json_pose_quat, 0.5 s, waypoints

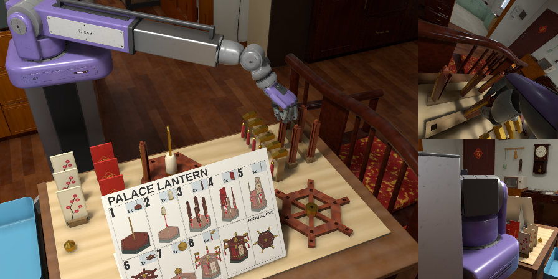R 471 720 946, 1 -1 -100, 65 76 0, 9, tips 16 37 123, 22 66 122, 4 57 118, -8 31 78, -18 32 70. Base. Camera 1517 211 1803, -75 19 -64, 25 97 -1
{"arm": {"position": [0.471, 0.720, 0.946], "rotation": [0.004, 0.344, 0.939, -0.002], "gripper": 0.009, "thumb": [0.016, 0.037, 0.123], "index": [0.022, 0.066, 0.122], "middle": [0.004, 0.057, 0.118], "ring": [-0.008, 0.031, 0.078], "little": [-0.018, 0.032, 0.070]}, "base": [0.000, 0.000, 0.000]}

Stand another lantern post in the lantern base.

{"arm": {"position": [0.479, 0.693, 1.042], "rotation": [0.003, 0.377, 0.926, -0.002], "gripper": 0.000, "thumb": [0.016, 0.052, 0.118], "index": [0.021, 0.057, 0.120], "middle": [0.005, 0.052, 0.115], "ring": [-0.009, 0.031, 0.077], "little": [-0.017, 0.032, 0.071]}}
